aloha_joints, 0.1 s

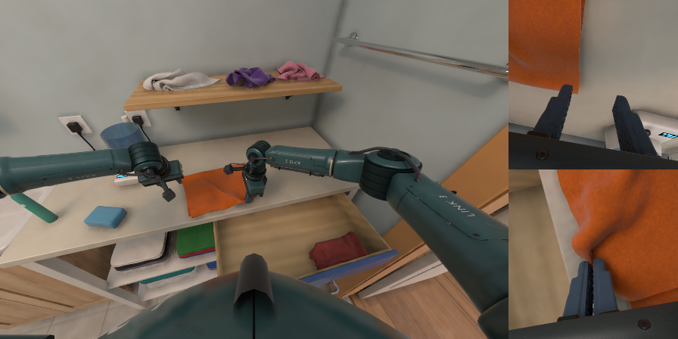R joints 76 10 -96 69 -92 70 -46, 497 22 899, -5 18 -98, 97 26 0, 4. L joints 88 56 -105 109 -126 70 -97, 514 289 972, 44 17 -88, -34 94 1, 45. Torso joints 472. Base. Head 0 43. Camera 112 0 1406, 73 0 -68, 0 -100 0
[1.534, 0.985, -1.828, 1.911, -2.196, 1.215, -1.699, 0.41, 1.328, 0.170, -1.673, 1.204, -1.608, 1.220, -0.805, 0.03, 0.472, 0.000, 0.000, 0.000, -0.001, 0.749]

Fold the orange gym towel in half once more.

[1.535, 0.985, -1.828, 1.911, -2.196, 1.216, -1.699, 0.41, 1.347, 0.182, -1.672, 1.231, -1.622, 1.217, -0.788, 0.03, 0.472, 0.000, 0.000, 0.000, -0.002, 0.749]
